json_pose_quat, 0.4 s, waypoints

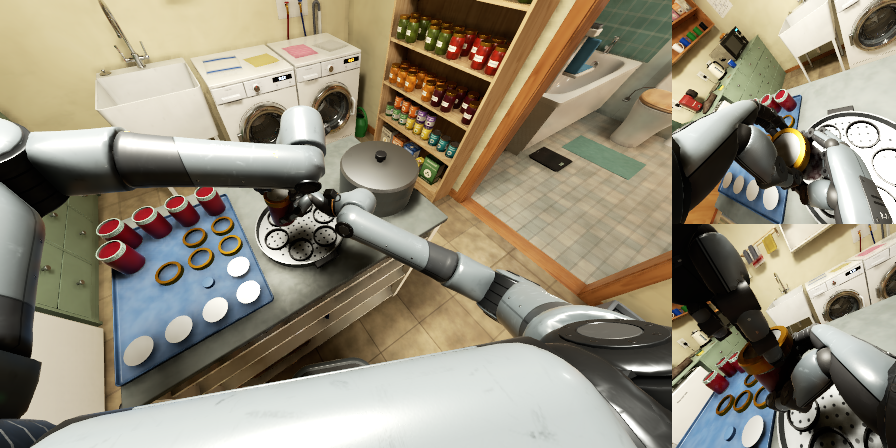R 541 80 168, -16 91 -39, 98 18 2, 59, tips 16 9 124, 27 83 125, 6 84 125, -13 40 59. L 541 73 234, 0 1 -100, -53 -85 0, 65, tips 17 -7 124, 27 -88 125, 6 -89 125, -14 -43 56. Camera 124 -11 644, 58 -9 -81, -15 -99 0
{"right": {"position": [0.541, 0.080, 0.168], "rotation": [0.419, -0.530, -0.644, -0.360], "gripper": 0.059, "thumb": [0.016, 0.009, 0.124], "index": [0.027, 0.083, 0.125], "middle": [0.006, 0.084, 0.125], "ring": [-0.013, 0.040, 0.059]}, "left": {"position": [0.541, 0.073, 0.234], "rotation": [0.003, -0.961, 0.277, 0.003], "gripper": 0.065, "thumb": [0.017, -0.007, 0.124], "index": [0.027, -0.088, 0.125], "middle": [0.006, -0.089, 0.125], "ring": [-0.014, -0.043, 0.056]}}

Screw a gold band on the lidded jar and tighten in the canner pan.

{"right": {"position": [0.539, 0.080, 0.169], "rotation": [0.419, -0.529, -0.644, -0.360], "gripper": 0.044, "thumb": [0.019, 0.037, 0.120], "index": [0.026, 0.068, 0.123], "middle": [0.006, 0.069, 0.122], "ring": [-0.013, 0.042, 0.057]}, "left": {"position": [0.539, 0.074, 0.235], "rotation": [0.000, -0.813, 0.582, 0.008], "gripper": 0.050, "thumb": [0.019, -0.035, 0.120], "index": [0.026, -0.075, 0.125], "middle": [0.006, -0.074, 0.123]}}
